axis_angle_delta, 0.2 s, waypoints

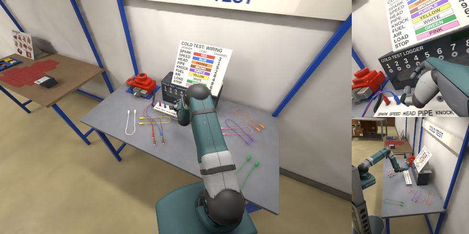R 760 -18 133, 75 51 -43, 60 -80 11, 13, tips 18 27 107, 17 67 107, 7 43 73. Base. Head -15 49. Camera 16 153 856, 64 -17 -75, -26 -97 0

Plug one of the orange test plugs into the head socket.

position: -4.2 -2.3 0.4; rotation: -0.89 0.44 0.12 12.4; gripper: 1.3; thumb: 0.0 0.0 0.0; index: -0.1 0.0 0.0; middle: 0.0 0.0 0.1
base: 0.0 0.0 0.0
head: 0.0 0.1
